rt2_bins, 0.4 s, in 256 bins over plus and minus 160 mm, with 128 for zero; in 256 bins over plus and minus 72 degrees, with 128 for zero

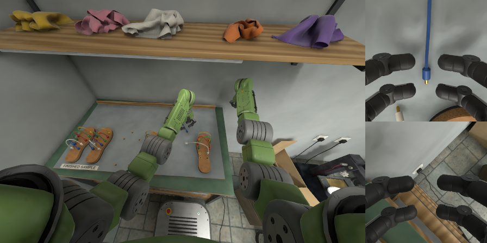R 751 -359 109, 30 -30 -91, -71 -70 0, 22, tips 18 -19 131, 18 19 131, -18 18 131, -18 -18 131. L 604 16 52, -1 0 -100, 46 -89 0, 21, tips 18 19 130, 18 -19 130, -18 -19 130, -18 19 130. Base. Camera 112 4 727, 62 4 -79, 6 -100 0

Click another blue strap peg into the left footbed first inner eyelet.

0 128 128 128 128 128 128 211 128 128 128 128 128 128 128 128 128 128 128 128 127 127 122 128 127 129 211 128 128 128 128 128 128 128 128 128 128 128 128 128 128 128
